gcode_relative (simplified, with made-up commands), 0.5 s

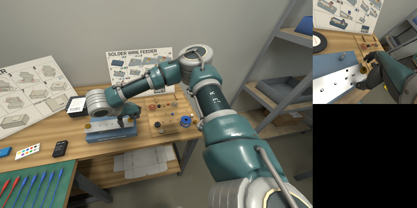R 507 -126 92, 1 0 -100, 34 -94 0, 77, tips 15 1 124, 24 93 125, 6 93 125, -10 40 64, -21 39 57. Base. Head -31 44. Camera 124 -45 554, 61 -37 -70, -52 -86 0

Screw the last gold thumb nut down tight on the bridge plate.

G91 G1 X-1.1 Y0.6 Z0.6 A0.0 B0.1 C8.5 S77.7
M100 (ring) 0.0 0.0 2.5
M100 (little) -0.2 -0.1 1.7
